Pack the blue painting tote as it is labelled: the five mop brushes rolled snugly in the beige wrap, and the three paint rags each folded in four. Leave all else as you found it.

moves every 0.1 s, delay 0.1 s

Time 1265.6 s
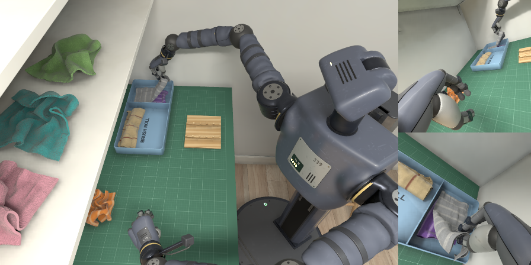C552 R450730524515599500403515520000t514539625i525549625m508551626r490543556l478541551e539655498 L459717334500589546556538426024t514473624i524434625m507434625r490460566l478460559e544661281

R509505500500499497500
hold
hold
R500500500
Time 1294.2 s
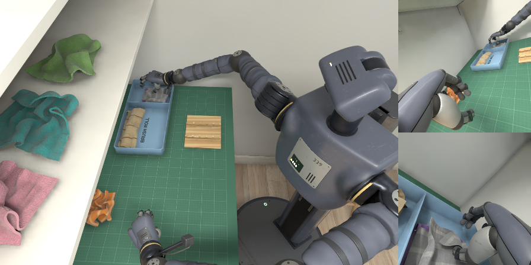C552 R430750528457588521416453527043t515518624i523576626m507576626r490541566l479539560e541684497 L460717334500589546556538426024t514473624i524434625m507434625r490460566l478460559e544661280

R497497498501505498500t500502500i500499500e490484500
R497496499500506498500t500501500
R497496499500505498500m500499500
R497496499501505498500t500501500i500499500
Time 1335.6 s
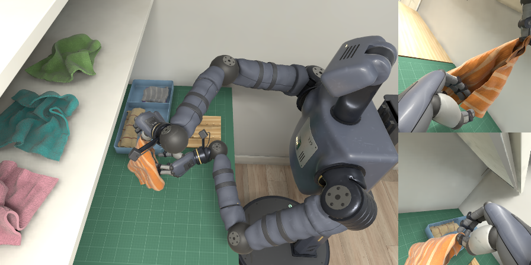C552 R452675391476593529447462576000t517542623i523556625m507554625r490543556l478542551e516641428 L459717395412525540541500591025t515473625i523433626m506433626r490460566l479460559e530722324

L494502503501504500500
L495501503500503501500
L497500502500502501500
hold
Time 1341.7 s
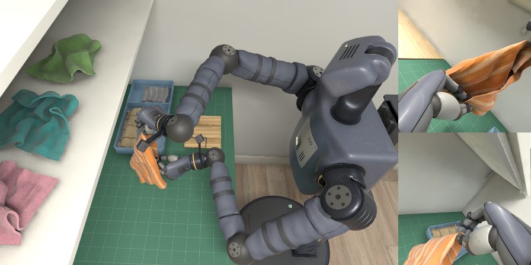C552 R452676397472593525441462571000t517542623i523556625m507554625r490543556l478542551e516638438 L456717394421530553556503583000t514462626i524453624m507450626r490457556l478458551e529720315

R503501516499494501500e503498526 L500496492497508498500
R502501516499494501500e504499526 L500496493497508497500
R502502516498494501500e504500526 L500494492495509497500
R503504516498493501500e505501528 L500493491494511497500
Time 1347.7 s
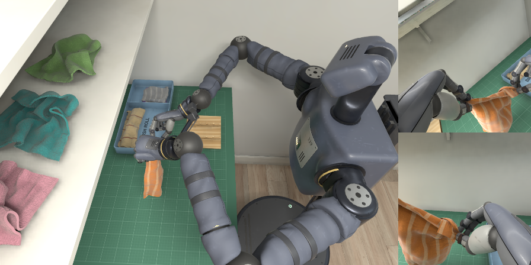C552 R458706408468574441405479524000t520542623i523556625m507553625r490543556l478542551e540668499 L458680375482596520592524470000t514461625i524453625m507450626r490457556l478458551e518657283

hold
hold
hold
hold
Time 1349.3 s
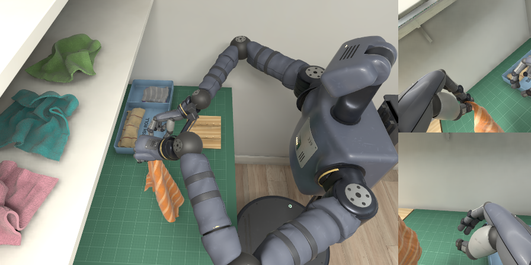C552 R458706409468575442405479525014t515532624i523561625m506562625r490541564l478539560e540668499 L457679374481596521593524471000t513461625i524453625m507450626r490457556l478458551e518657283

Rt500497500i500503500m500503500
hold
R500499499
hold
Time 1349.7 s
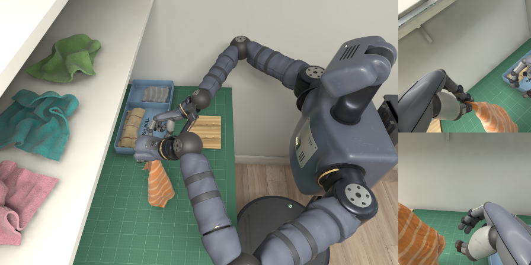C552 R458706409468575442405479525019t514530624i523564625m506564625r490541565l479539560e540668499 L457679374481596521593524471000t513461625i524453625m507450626r490457556l478458551e518657283

R500500500
hold
hold
hold
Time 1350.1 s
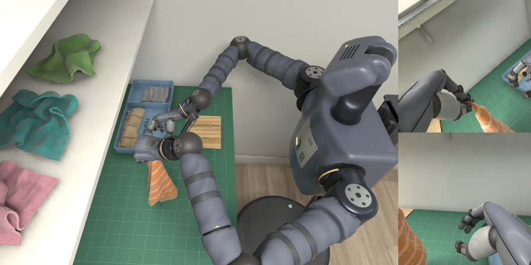C552 R458706409468575442405479525020t514529624i523564625m506565625r490541565l479539560e539668499 L457679374481596521593524471000t513461625i524453625m507450626r490457556l478458551e518657283

hold
R503501505497500500500 L500498500498500500500
R505503511494500499500t501499500i500501500m500501500 L500497500497500501500
R506504514493500499500e515502513 L501496501496499501500
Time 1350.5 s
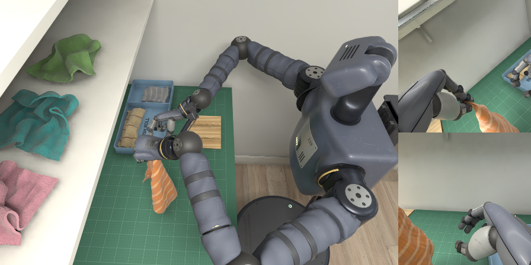C552 R459707410469573440405480525020t514529624i523564625m506565625r490541565l479539560e540669499 L457679374481596519592524470000t513461625i524453625m507450626r490457556l478458551e518657283

R507504514493501499500i500502500 L501496501496499500500
R507504513494501500500t500499500 L500496500496499500500
R507506512493500499500m500501500 L500496499496499501500
R508507511491500499500 L501496500496499501500
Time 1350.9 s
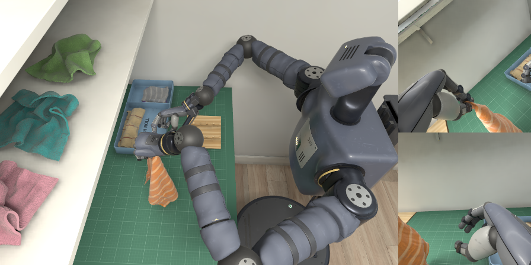C552 R462708415469567433405484528023t515528624i523566625m506566625r490541565l479539560e547671504 L457677374480597513593523470000t513461625i524453625m507450626r490457556l478458551e517655285

R509509510490501499500 L501496501496499500500
R511511507488502499500 L500496501496499500500e498491506
R512512504486503500500 L500496500496499501500e499489505
R512513502485503500500 L500495500496499501500e499492504
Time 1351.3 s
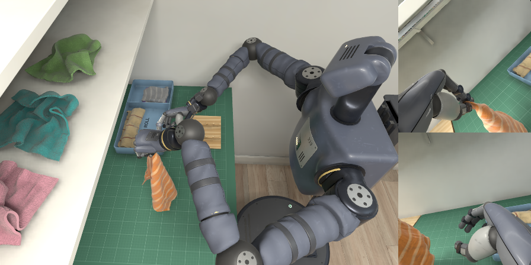C552 R466712419468556423406490532024t515528624i523566625m506566625r490541565l479539560e554676508 L457676374479598507593522470000t513461625i524453625m507450626r490457556l478458551e516652288

R512513500485503500500 L501496500496499500500
R512513500486503499500 L500496500496499500500
R512513500487503499500 L500496501496500501500
R507508500491502500500
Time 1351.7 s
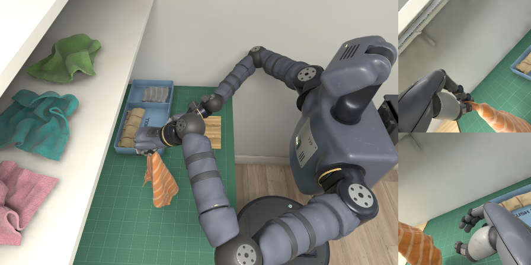C552 R471717419465539415407498538024t515528624i523566625m506566625r490541565l479539560e562687509 L457674374479598501593521470000t513461625i524453625m507450626r490457556l478458551e516649290

hold
L500500499
hold
hold
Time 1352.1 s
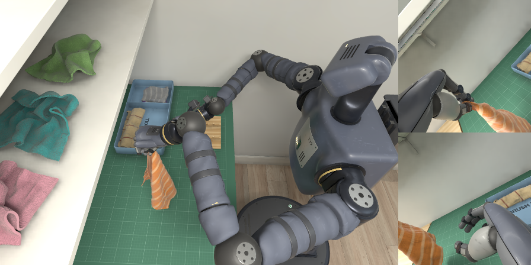C552 R472718419463534413408500539024t515528624i523566625m506566625r490541565l479539560e565692509 L457673374478598500593521470000t513461625i524453625m507450626r490457556l478458551e515648290

hold
hold
hold
hold
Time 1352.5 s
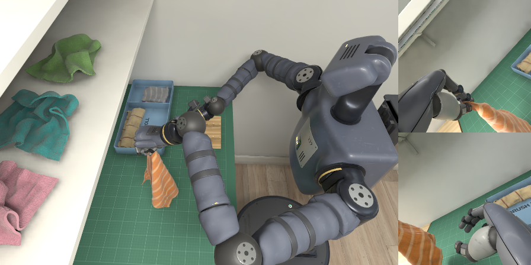C552 R472718419463534413408500539024t515528624i523566625m506566625r490541565l479539560e565692509 L457673374478598500593521470000t513461625i524453625m507450626r490457556l478458551e515648290

hold
hold
hold
hold
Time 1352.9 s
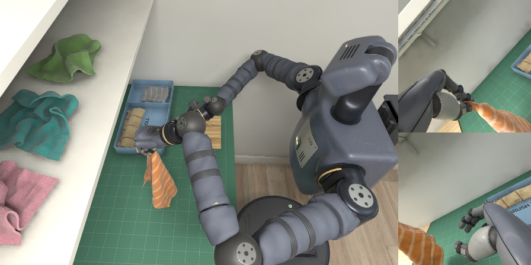C552 R472718419464534413408500539024t515528624i523566625m506566625r490541565l479539560e565692509 L457673374478598500593521470000t513461625i524453625m507450626r490457556l478458551e515648290

hold
hold
hold
hold
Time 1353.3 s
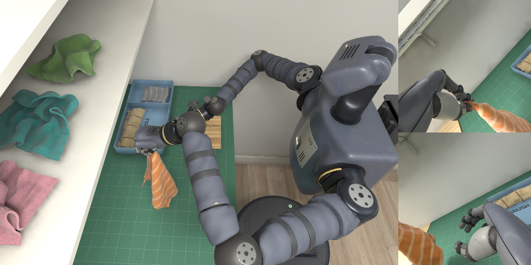C552 R472718419464534413408500539024t515528624i523566625m506566625r490541565l479539560e565692509 L457674374478598500593521470000t513461625i524453625m507450626r490457556l478458551e515648290

hold
hold
hold
hold
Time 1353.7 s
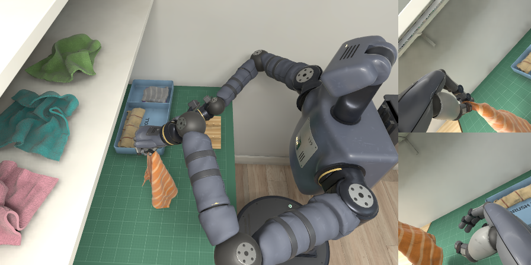C552 R472718419464534413408500539024t515528624i523566625m506566625r490541565l479539560e565692509 L457674374478598500593521470000t513461625i524453625m507450626r490457556l478458551e515648290

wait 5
L500500500499499500500
L500500499498497502500
L500501498496495504500
L500501498495494504500
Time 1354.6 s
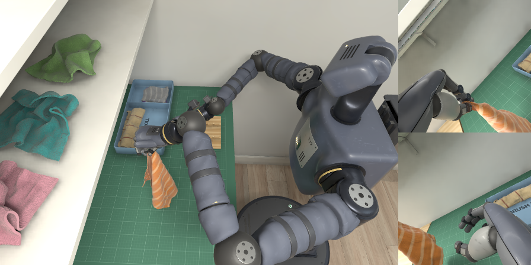C552 R472718419464534413408500539024t515528624i523566625m506566625r490541565l479539560e565692509 L457674374477597498593522471000t513461625i524453625m507450626r490457556l478458551e515648291

L500501498495494504500
L500501497495494505500
L499501497495494505500
L499502497495494504500
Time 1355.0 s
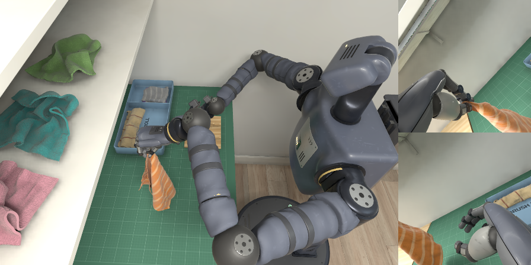C552 R472718419463534413408500539024t515528624i523566625m506566625r490541565l479539560e565692509 L457674372471595489594526478000t513461625i524453625m507450626r490457556l478458551e514646294

L499501497495494504500
L500501498495494505500
L500501498494494505500
L500502497494494504500
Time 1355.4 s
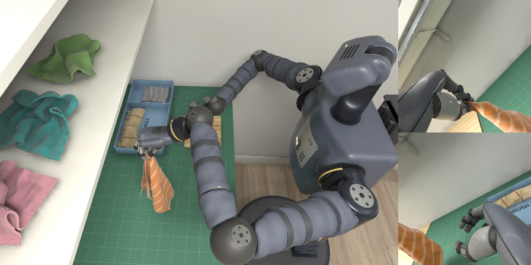C552 R472718419464534413408500539024t515528624i523566625m506566625r490541565l479539560e565692509 L456675371466592479594531484000t514461625i524453625m507451625r490457556l478458551e513645297

L499502497495494504500
L499502497495494504500
L499501497495494505500
L500501498495494505500
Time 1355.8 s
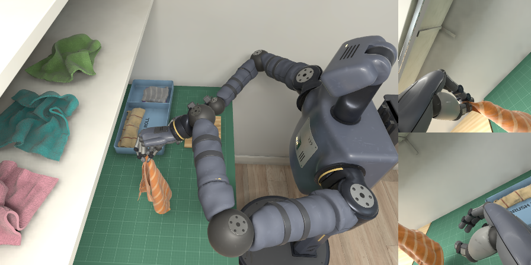C552 R472718419464534413408500539024t515528624i523566625m506566625r490541565l479539560e565692509 L456675369463587469593536490000t514461625i524453625m507451625r490457556l478458551e512644302

L499502498495494504500e498496511
L499502498495494504500
L499501497495494505500
L499501497495494505500
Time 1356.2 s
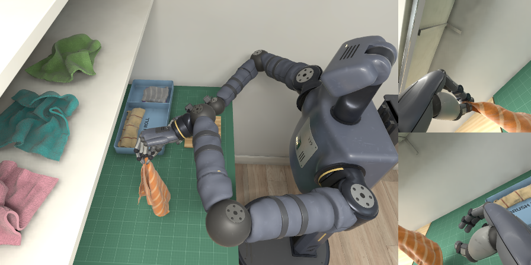C552 R472718419464534413408500539024t515528624i523566625m506566625r490541565l479539560e565692509 L455676368460582459591542496000t514461625i524453625m507451625r490457556l478458551e511642306

L499501497495494504500
L500502498495494504500
L500502498495494504500
L499501499497496503500
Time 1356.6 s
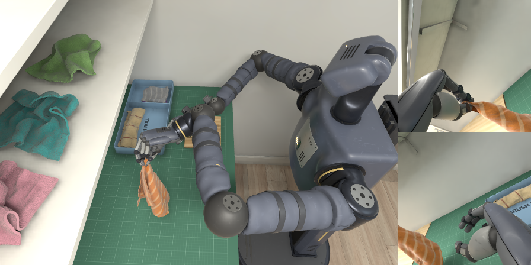C552 R472718419464534413408500539024t515528624i523566625m506566625r490541565l479539560e565692509 L455676366459576450588548500000t514461625i524453625m507451625r490457556l478458551e510642311

hold
hold
L501500499
hold
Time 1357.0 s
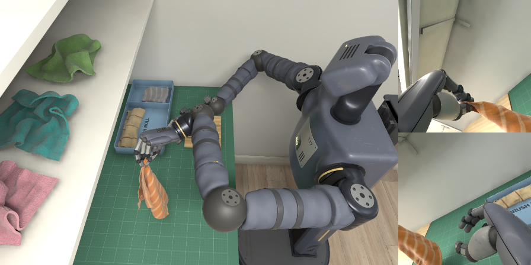C552 R472718419463534413408500539024t515528624i523566625m506566625r490541565l479539560e565692509 L455676366459573446586550502000t514461625i524453625m507451625r490457556l478458551e510642313

hold
hold
hold
hold
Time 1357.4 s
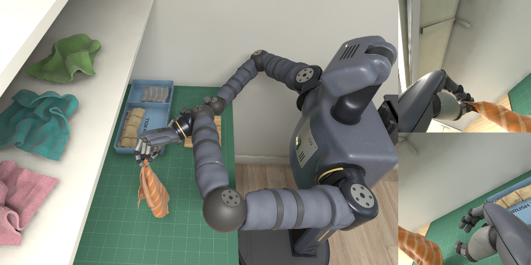C552 R472718419464534413408500539024t515528624i523566625m506566625r490541565l479539560e565692509 L455676366459573446587550502000t514461625i524453625m507451625r490457556l478458551e510642313

hold
hold
hold
hold
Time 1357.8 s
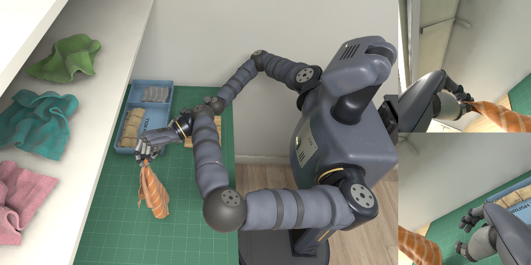C552 R472718419464534413408500539024t515528624i523566625m506566625r490541565l479539560e565692509 L455676366459573446587550502000t514461625i524453625m507451625r490457556l478458551e510642313

hold
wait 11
R500500500500498500500 L504499500501506498500
R500500500500496500500 L509499500503511496500
R500500500500495500500 L510499499504513496500e507495476
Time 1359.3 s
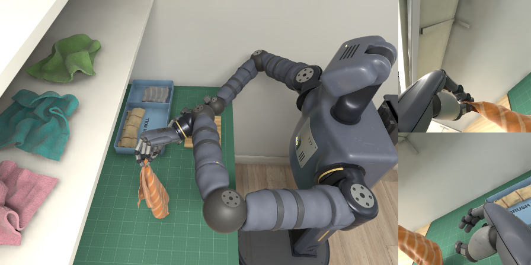C552 R472718419465534413407500538024t515528624i523566625m506566625r490541565l479539560e565692509 L455676366458574448587549499000t514461625i524453625m507451625r490457556l478458551e510642311

R500500500500495500500 L510500499503513496500e507497476
R500500500500495500500 L510500500503513495500e507500475
R499500501500495500500 L509499500503513495500
R499501501500495500500 L509499499503513496500
